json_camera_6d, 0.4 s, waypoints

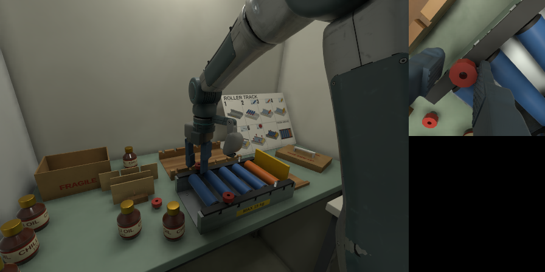R -6 106 597, -3 94 35, 83 22 -51, 38. Base. Camera 377, 3 -94 -34
{"arm": {"position": [-0.006, 0.106, 0.597], "rotation": [0.555, -0.276, 0.785, 0.831, 0.218, -0.511], "gripper": 0.038}, "base": [0.000, 0.000, 0.000]}

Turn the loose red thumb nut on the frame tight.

{"arm": {"position": [-0.006, 0.105, 0.598], "rotation": [0.534, -0.278, 0.798, 0.845, 0.212, -0.492], "gripper": 0.018}, "base": [0.000, 0.000, 0.000]}
